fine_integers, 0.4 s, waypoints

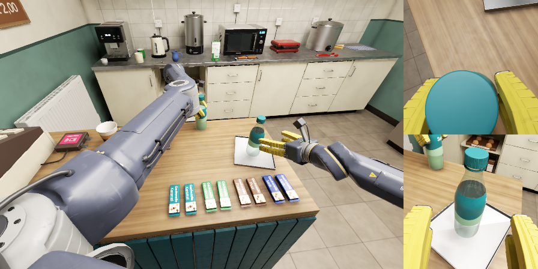R 672 73 151, 53 74 -42, 82 -58 0, 88. L 767 452 107, 20 -54 -82, -94 -35 0, 59. Camera 93 45 596, 66 40 -63, 52 -85 0
67234,7323,15055,-20388,-10553,-13084,8828,76660,45223,10709,22220,-15484,6971,5854

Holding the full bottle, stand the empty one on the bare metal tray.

65601,5020,17092,-20356,-10576,-13036,8768,76649,45212,10636,22234,-15498,6997,8777
